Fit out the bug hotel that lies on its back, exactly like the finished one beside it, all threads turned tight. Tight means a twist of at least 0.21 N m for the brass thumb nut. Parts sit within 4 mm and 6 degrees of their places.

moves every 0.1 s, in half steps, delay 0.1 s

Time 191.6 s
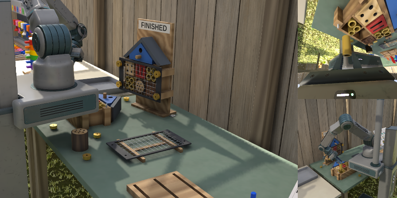C517 R408604657483570431597500476027e375502651

R500524500
R501510499
hold
hold
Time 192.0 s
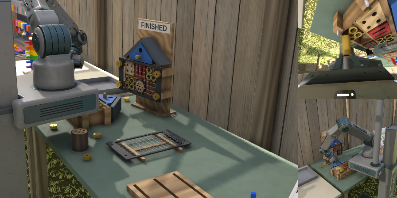C517 R408611657483570431597500476027e375506654

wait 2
R500500500
R501502499499500501500
R501506499
R501508499e494512505
R501510499
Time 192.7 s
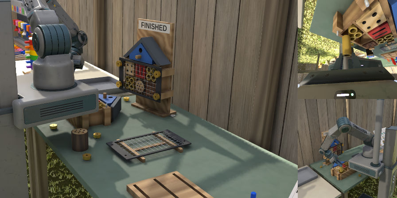C517 R408611657483570431597501476027e375506655

R500510500499500499500
R503510500
R504510499
R503510497
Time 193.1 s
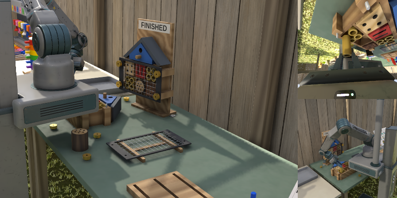C517 R409613657483569430597500476027e374509656

R501510499
R500508500
hold
hold
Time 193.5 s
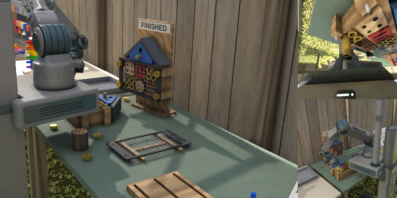C517 R409615656483569430597500476027e375510657

hold
R500504500
R500512500
R500524500
R500534500
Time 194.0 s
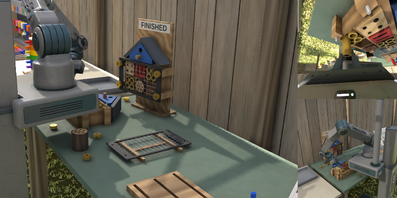C517 R409617656483569430597500476027e375511658

R500538500
R500538500e496532514
R500534500
R500526500
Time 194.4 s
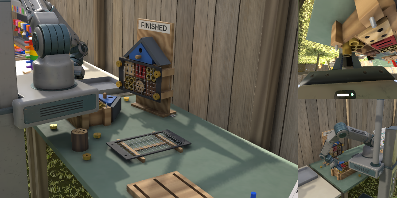C517 R409624656483569430597500476027e375517661

R500518500
R500510500
R500504500
hold
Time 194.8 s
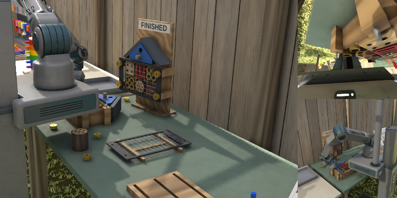C517 R409629657483570430597500476027e375520662

hold
R499500499500500500510
R499500499500500500507
hold
hold
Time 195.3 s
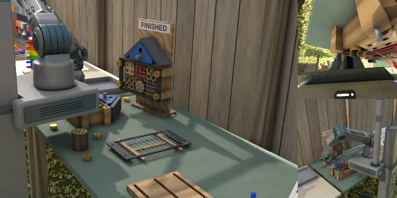C517 R408629656483570430597500476034e375520662

R500498500
R500490500
R501476499
R501458499
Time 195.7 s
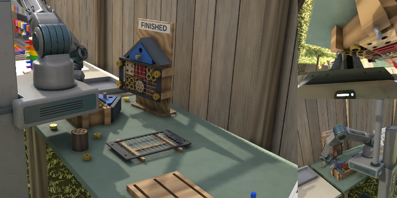C517 R408627656483570430597500476034e375520662

R501446501e497462479
R500448500e495464477
R499458499e498472483
R500482500e500488494
